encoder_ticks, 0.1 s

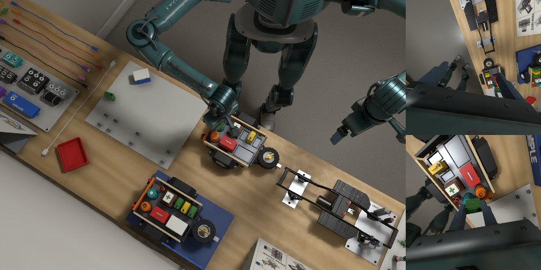R joints 81 42 -89 104 83 -87 14, 446 -167 1013, -1 -1 -100, 75 -66 0, 34. L joints 122 31 -105 75 -65 99 -103, 516 187 1269, 0 0 -100, 57 -82 0, 110. Torso joints 504. Base. Camera 880 -163 2172, -32 -4 -95, -13 99 0
2973,2525,1031,3231,2990,1057,2205,34,3437,2401,853,2904,1313,3176,877,110,504,0,0,2048

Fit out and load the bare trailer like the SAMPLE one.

2981,2405,1024,3167,2993,1056,2145,0,3437,2402,853,2904,1313,3176,876,110,503,0,0,2048
